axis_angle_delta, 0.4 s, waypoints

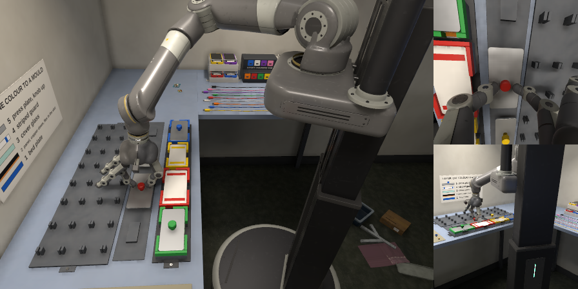R 514 211 45, 8 3 -100, 92 38 8, 27, tips 0 -26 176, 30 123 158, 0 24 178, -30 124 157. Base. Camera 82 784 712, 24 -77 -59, -95 -32 4

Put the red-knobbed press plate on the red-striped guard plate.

position: 0.0 0.0 -0.5; rotation: 0.52 -0.84 -0.16 0.2; gripper: 0.6; thumb: 0.0 0.3 0.0; index: 0.0 0.1 -0.1; middle: 0.0 -0.3 0.0; ring: 0.0 0.0 0.0
base: 0.0 0.0 0.0
